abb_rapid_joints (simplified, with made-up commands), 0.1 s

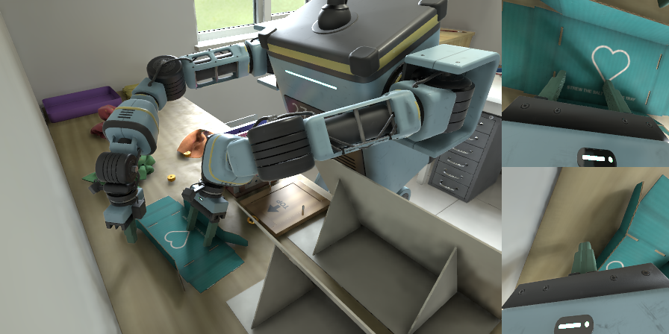R joints 108 18 -113 67 -86 64 -89, 600 -141 841, 7 1 -100, -67 -74 -5, 0. L joints 109 -9 -122 89 -116 68 -62, 444 -76 816, 41 5 -91, 13 -99 0, 70. Torso joints 453. Base. Camera 671 549 1434, -46 -71 -54, -83 56 -4
T_ROB_R: MoveAbsJ [108.1,18.4,-113.1,66.6,-85.6,64.1,-89.1], v10, fine, tool0;
T_ROB_R: g_MoveTo 0.0;
T_ROB_L: MoveAbsJ [109.2,-8.7,-121.5,89.3,-116.4,68.1,-62.0], v10, fine, tool0;
T_ROB_L: g_MoveTo 70.3;
Set_torso [453.5];
Set_base [0.0,0.0,0.0];

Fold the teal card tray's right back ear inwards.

T_ROB_R: MoveAbsJ [108.0,22.8,-112.9,67.6,-86.9,62.4,-100.6], v300, fine, tool0;
T_ROB_L: MoveAbsJ [107.9,-8.9,-122.4,87.8,-116.9,66.9,-62.4], v80, fine, tool0;
Set_torso [452.6];
Set_base [-0.1,0.0,0.0];
